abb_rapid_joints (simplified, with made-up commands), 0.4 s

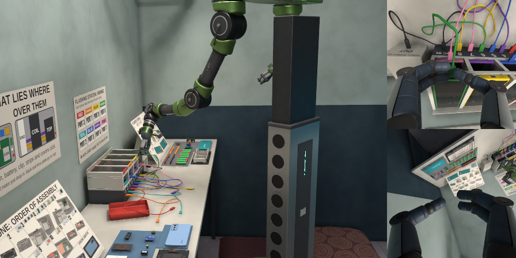R joints 56 3 131 28 -95 -136, 419 -455 454, 57 46 -68, -40 88 26, 19, tips 0 -19 130, 12 17 131, -12 18 130. L joints 3 24 55 -42 -100 -49, 574 347 145, 10 20 -97, -64 76 9, 3, tips 0 10 129, 12 -10 131, -12 -10 131. Torso joints 837. Base. Camera -1059 1514 735, 71 -67 -23, -69 -72 -3
T_ROB_R: MoveAbsJ [56.3,3.2,131.5,27.5,-94.9,-135.9], v10, fine, tool0;
T_ROB_R: g_MoveTo 19.4;
T_ROB_R: Set_thumb [0.0,-18.8,129.8];
T_ROB_R: Set_index [11.5,17.5,130.7];
T_ROB_R: Set_middle [-11.5,17.9,130.5];
T_ROB_L: MoveAbsJ [3.2,24.0,55.5,-42.0,-99.6,-48.9], v10, fine, tool0;
T_ROB_L: g_MoveTo 3.2;
T_ROB_L: Set_thumb [0.0,10.2,128.5];
T_ROB_L: Set_index [11.5,-10.2,130.6];
T_ROB_L: Set_middle [-11.5,-10.1,130.7];
Set_torso [837.4];
Set_base [0.0,0.0,0.0];

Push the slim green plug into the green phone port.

T_ROB_R: MoveAbsJ [56.1,3.2,131.4,27.3,-94.9,-135.8], v10, fine, tool0;
T_ROB_R: g_MoveTo 19.2;
T_ROB_R: Set_thumb [0.0,-19.0,129.9];
T_ROB_R: Set_index [11.5,17.6,130.7];
T_ROB_R: Set_middle [-11.5,17.9,129.7];
T_ROB_L: MoveAbsJ [3.7,25.1,54.0,-42.2,-98.8,-48.8], v20, fine, tool0;
T_ROB_L: g_MoveTo 0.0;
T_ROB_L: Set_thumb [0.0,-4.9,117.6];
T_ROB_L: Set_index [11.5,3.8,121.6];
T_ROB_L: Set_middle [-11.5,2.9,123.5];
